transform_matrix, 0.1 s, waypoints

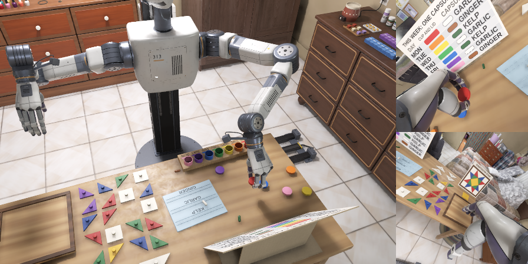R 354 -493 278, 0 0 -100, 100 0 0, 96, tips 15 -12 123, 21 106 124, 4 106 125, -13 107 122, -28 104 102. L 657 200 79, 1 1 -100, -100 -8 -1, 29, tips 15 -26 124, 24 -70 125, 6 -70 125, -10 -41 57, -22 -41 52. Base. Camera 1266 -197 1025, -68 20 -71, 27 96 1
right matrix: 0.000 1.000 0.000 0.354 1.000 0.000 0.002 -0.493 0.002 0.000 -1.000 0.278; gripper: 0.096; thumb: 0.015 -0.012 0.123; index: 0.021 0.106 0.124; middle: 0.004 0.106 0.125; ring: -0.013 0.107 0.122; little: -0.028 0.104 0.102
left matrix: 0.077 -0.997 0.007 0.657 -0.997 -0.077 0.006 0.200 -0.005 -0.007 -1.000 0.079; gripper: 0.029; thumb: 0.015 -0.026 0.124; index: 0.024 -0.070 0.125; middle: 0.006 -0.070 0.125; ring: -0.010 -0.041 0.057; little: -0.022 -0.041 0.052
base: 0.000 0.000 0.000

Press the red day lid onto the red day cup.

right matrix: -0.001 1.000 -0.001 0.354 1.000 0.001 0.001 -0.493 0.001 -0.001 -1.000 0.278
left matrix: 0.076 -0.997 -0.001 0.573 -0.997 -0.076 0.004 0.230 -0.004 0.001 -1.000 0.078; gripper: 0.015; thumb: 0.017 -0.047 0.118; index: 0.023 -0.060 0.122; middle: 0.005 -0.060 0.121; ring: -0.011 -0.042 0.056; little: -0.022 -0.042 0.051
base: 0.000 0.000 -0.001
